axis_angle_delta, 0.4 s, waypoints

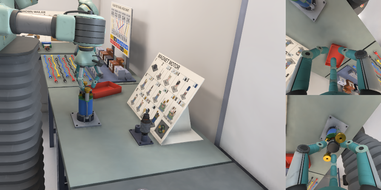R 396 -23 962, 0 0 -100, -99 -13 0, 42, tips 0 -28 146, 24 15 147, -25 16 146. L 403 181 1001, 0 0 -100, -99 14 0, 30, tips 0 23 146, 20 -12 146, -20 -11 146. Base. Camera 391 -1198 1378, 19 91 -36, 98 -18 8

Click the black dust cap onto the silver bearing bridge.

right position: 0.1 -2.4 6.8; rotation: -0.03 -0.01 1.00 0.5; gripper: 6.2; thumb: 0.0 -1.3 0.0; index: 1.2 0.6 0.0; middle: -1.1 0.5 0.0
left position: 0.0 0.0 0.0; rotation: 0.79 0.21 0.58 0.7; gripper: 3.0; thumb: 0.0 0.0 0.0; index: 0.0 0.0 0.0; middle: 0.0 0.0 0.0
base: 0.0 0.0 0.0
